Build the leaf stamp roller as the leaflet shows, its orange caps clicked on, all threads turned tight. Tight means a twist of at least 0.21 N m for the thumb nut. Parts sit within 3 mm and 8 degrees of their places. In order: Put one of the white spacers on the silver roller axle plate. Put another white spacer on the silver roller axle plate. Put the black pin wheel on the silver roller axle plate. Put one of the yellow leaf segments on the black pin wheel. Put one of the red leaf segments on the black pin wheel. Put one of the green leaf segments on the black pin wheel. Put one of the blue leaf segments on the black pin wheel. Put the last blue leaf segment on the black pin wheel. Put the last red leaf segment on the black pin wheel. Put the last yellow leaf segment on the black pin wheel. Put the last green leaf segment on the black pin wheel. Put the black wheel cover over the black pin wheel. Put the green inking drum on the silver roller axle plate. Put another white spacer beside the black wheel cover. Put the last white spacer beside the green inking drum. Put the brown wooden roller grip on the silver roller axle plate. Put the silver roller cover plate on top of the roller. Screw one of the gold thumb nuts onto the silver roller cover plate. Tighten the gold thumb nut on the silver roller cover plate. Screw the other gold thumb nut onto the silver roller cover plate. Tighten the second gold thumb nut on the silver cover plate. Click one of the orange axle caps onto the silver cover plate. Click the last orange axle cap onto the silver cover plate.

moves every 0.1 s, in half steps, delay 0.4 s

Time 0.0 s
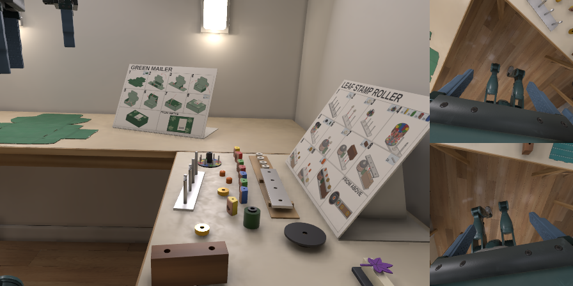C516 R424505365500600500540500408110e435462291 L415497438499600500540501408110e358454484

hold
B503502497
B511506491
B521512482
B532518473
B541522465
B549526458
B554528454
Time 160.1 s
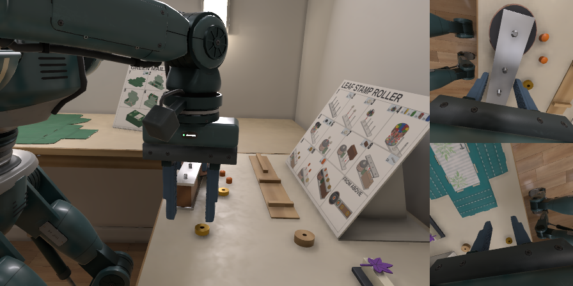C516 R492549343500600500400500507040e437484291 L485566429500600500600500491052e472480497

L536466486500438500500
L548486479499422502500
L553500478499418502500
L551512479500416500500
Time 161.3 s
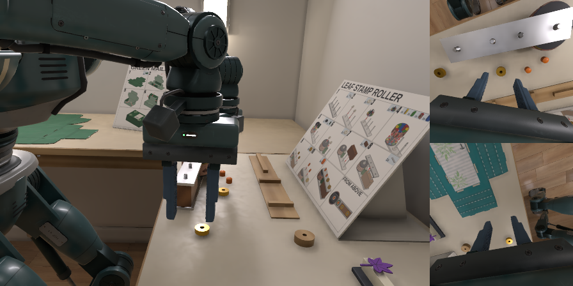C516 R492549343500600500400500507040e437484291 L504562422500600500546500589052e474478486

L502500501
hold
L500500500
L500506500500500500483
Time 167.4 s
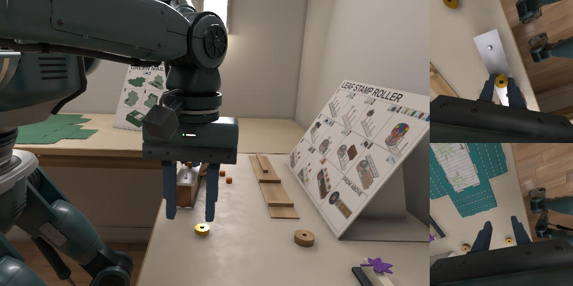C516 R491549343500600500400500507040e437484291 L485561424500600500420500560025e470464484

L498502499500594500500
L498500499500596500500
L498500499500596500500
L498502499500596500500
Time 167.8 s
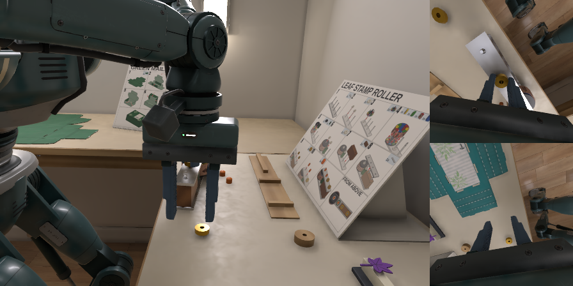C516 R492549343500600500400500507040e437484291 L485561424500600500442500581025e470466486

L498502499501596498500
L497502501501596498500
L497502501500596500500
L500500500500594500500
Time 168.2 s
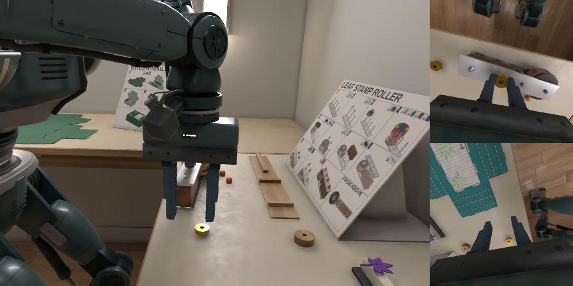C516 R492549343500600500400500507040e437484291 L485561424500600500508500600025e471470488

L500502500500594500500
L500502500500594500500
L499502502500596500500
L499502502501596498500
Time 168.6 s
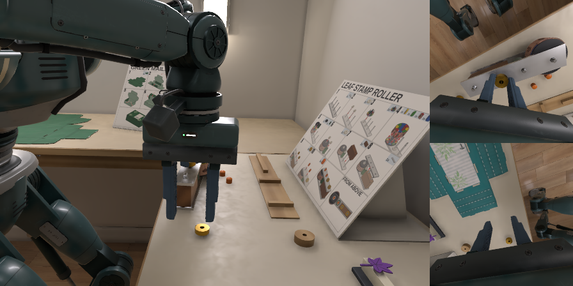C516 R492549343500600500400500507040e437484291 L485561424500600500571500571025e472474490

L499502502501594498500
L500502500500594500500
L500502500500594500500
L500500500500594500500
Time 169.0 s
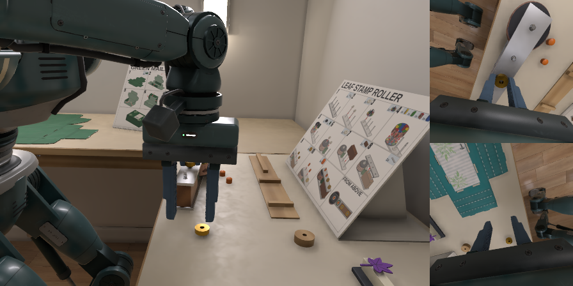C516 R492549343500600500400500507040e437484291 L485561424500600500600500508025e473477492

L500502500500594500500
L502502501500594500500
L500502500498594499500
L500500500498594499500
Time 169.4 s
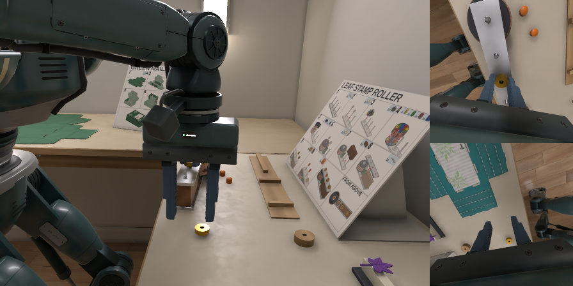C516 R492549343500600500400500507040e437484291 L485561424500600500582500443025e473480493

L500502500498594499500
L500502500500594500500
L500502500500594500500
L500502500498596499500
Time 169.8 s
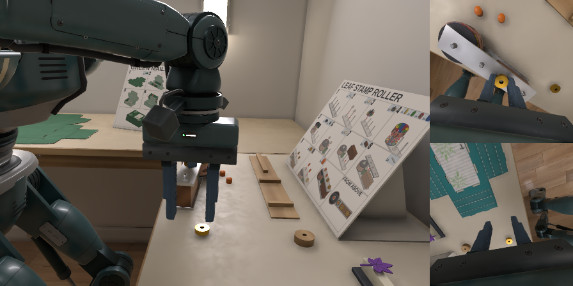C516 R491549343500600500400500507040e437484291 L485561424500600500525500403025e473482494

L500502500499596497500
L500502500501594498500
L500500500500580500500
L500500500500546500500
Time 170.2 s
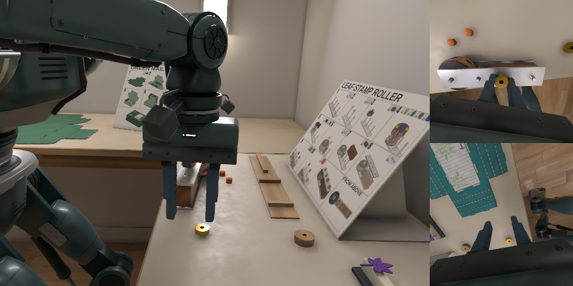C516 R492549343500600500400500507040e437484291 L485561424500600500458500409025e473484495

hold
hold
L500500500500484500511
L500502500500464500500
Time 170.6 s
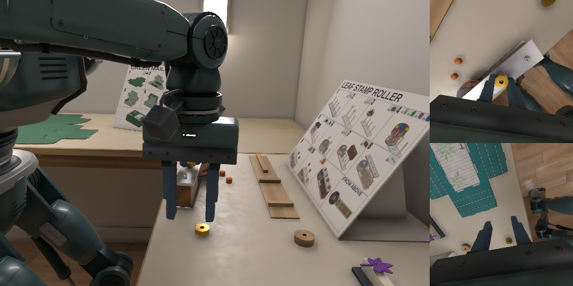C516 R492549343500600500400500507040e437484291 L485561424500600500411500455025e473486495

L500500500500430500500
L500500500500400500500e499490497
L500500500500388500500
L499500502500386500500
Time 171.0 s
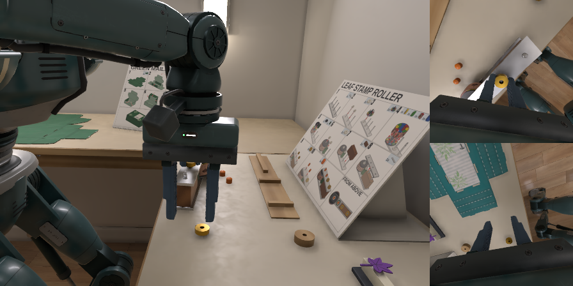C516 R492549343500600500400500507040e437484291 L485561424500600500410500457027e473486495

L500498500499384502500
L502498501499382502500e499492497
L500500500500384500500
L500500500500386500500
